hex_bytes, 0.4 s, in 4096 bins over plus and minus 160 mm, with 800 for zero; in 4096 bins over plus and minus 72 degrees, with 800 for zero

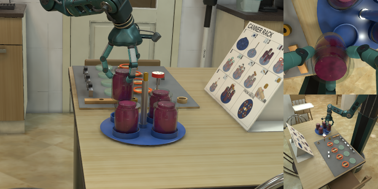R -35 371 1365, 0 100 1, -53 1 -85, 59, tips 0 -38 151, 32 19 152, -33 19 152. Base. Camera 509, 2 30 95, 100 -5 0

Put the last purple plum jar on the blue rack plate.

9189618477FB7FD82DB2B8007EC8097FE80C8007EA7F6807800800800
